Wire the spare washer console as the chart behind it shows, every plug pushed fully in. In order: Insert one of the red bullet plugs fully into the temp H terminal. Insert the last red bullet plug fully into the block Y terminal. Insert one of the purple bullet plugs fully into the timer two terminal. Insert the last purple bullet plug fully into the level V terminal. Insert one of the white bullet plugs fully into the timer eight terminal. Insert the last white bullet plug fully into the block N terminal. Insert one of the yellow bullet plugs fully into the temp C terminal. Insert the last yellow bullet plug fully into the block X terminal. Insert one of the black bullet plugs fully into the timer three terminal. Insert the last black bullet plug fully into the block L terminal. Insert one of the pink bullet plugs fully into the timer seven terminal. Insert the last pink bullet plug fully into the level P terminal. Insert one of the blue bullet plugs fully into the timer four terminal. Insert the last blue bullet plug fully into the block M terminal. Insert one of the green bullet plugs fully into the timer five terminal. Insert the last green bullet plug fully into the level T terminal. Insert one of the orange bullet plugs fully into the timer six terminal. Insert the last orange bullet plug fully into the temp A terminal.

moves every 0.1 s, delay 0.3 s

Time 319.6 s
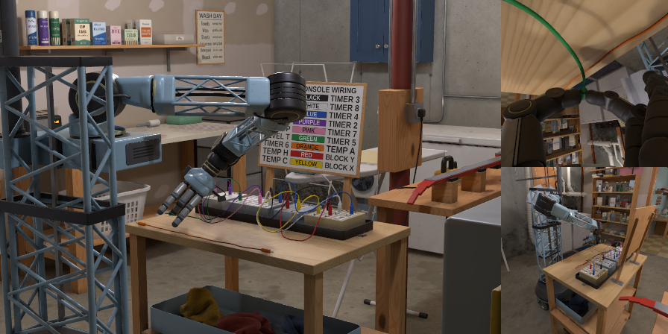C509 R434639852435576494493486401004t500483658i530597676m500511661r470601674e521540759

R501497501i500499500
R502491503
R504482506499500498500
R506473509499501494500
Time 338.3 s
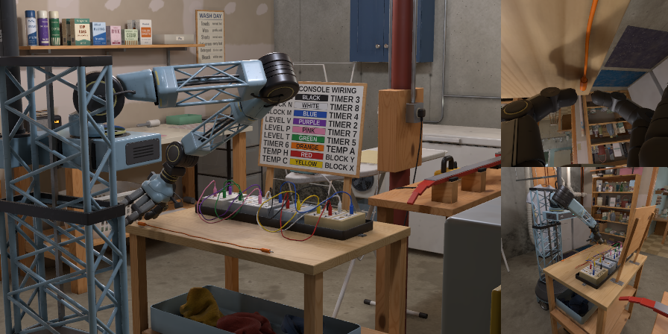C509 R405648869446580526443487419020t500477658i530625657m500521660r470624657e516530787

R500506500
R500506499m500495500
Rt500503501m500495500
Rt500502501m500495500
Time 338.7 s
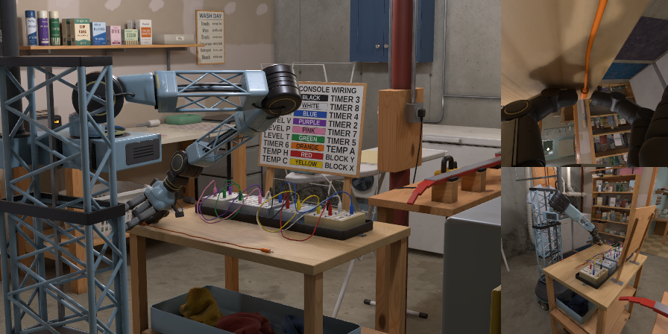C509 R406651869442576529442486420017t500479658i530625657m500519660r470624657e518536783

Rt500502501m500495500
Rt500503501m500501500
hold
R499504498499500501500t500502499i500499500m500493496r500499501
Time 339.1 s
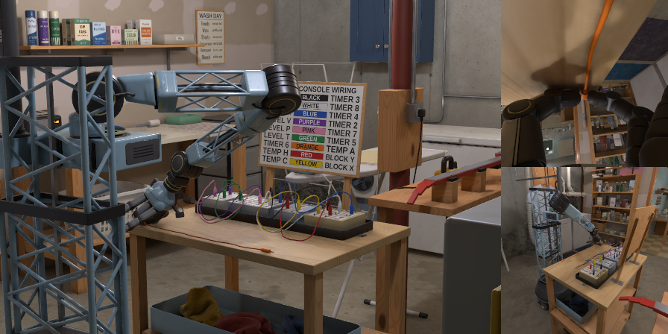C509 R406652869442576530442487420007t500483657i530625657m500513660r470624657e518536783

Rt500509495i500496503m500479488r500496504
Rt500516490i500493506m500468478r500493506
Rt500519488i500492506m500466474r500491507
R499503499t500520487i500492506m500465473r500491507
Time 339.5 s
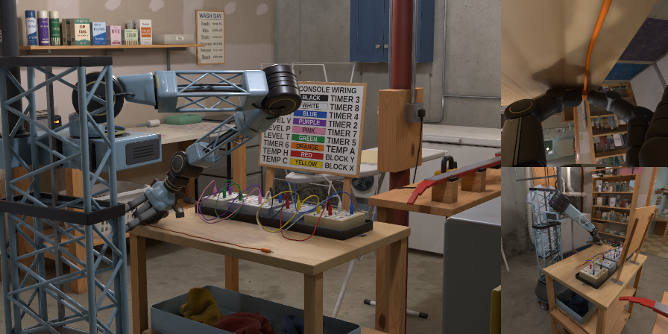C509 R406652869442576530442487420006t500485657i530625657m500514660r470624657e518536783

R499501499i500492506r500493505
R499496499i500492505m500465472
R500489499t500521486i500492505r500499501
R501480499t500520487i500492505m500467473e501483495
